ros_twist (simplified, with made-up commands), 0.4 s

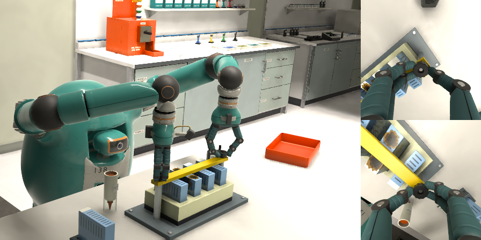R 514 -130 151, 0 0 -100, 74 -67 0, 22, tips 0 -22 145, 12 15 146, -12 17 146. L 513 140 150, 0 -1 -100, 63 78 0, 22, tips 0 22 144, 12 -19 146, -12 -16 145. Base. Camera 1349 -989 676, -64 71 -30, 72 69 7

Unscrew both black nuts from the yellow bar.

right_twist: {linear: {x: 0.000, y: -0.002, z: 0.000}, angular: {x: 0.01, y: 0.00, z: 1.92}}
right_gripper: {position: 0.007}
right_thumb: {thumb_x: 0.000, thumb_y: 0.000, thumb_z: 0.000}
right_index: {index_x: 0.000, index_y: 0.000, index_z: 0.000}
right_middle: {middle_x: 0.000, middle_y: 0.000, middle_z: 0.000}
left_twist: {linear: {x: 0.001, y: -0.001, z: 0.000}, angular: {x: 0.00, y: 0.00, z: 1.47}}
left_gripper: {position: 0.007}
left_thumb: {thumb_x: 0.000, thumb_y: 0.000, thumb_z: 0.000}
left_index: {index_x: 0.000, index_y: 0.000, index_z: 0.000}
left_middle: {middle_x: 0.000, middle_y: 0.000, middle_z: 0.000}
cmd_vel: {linear: {x: 0.000, y: 0.000}, angular: {z: 0.000}}
